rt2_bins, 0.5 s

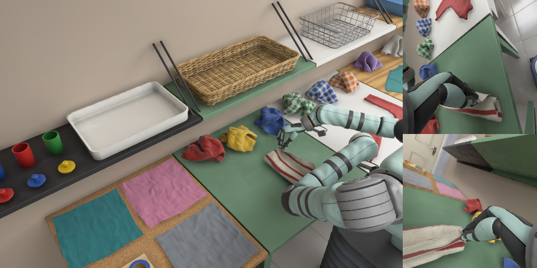R 545 -59 75, 0 43 -90, 71 64 30, 0, tips 12 33 106, 16 43 106, 3 40 105. L 319 -66 68, 1 54 -84, -71 60 38, 0, tips 12 -37 105, 19 -42 106, 4 -37 104. Base. Camera -129 776 1028, 63 -43 -65, -58 -81 -4

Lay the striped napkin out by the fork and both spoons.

0 129 111 114 142 128 128 255 128 128 128 128 128 128 128 128 128 128 109 113 143 128 128 255 128 128 128 128 128 128 128 128 128 128 128 128
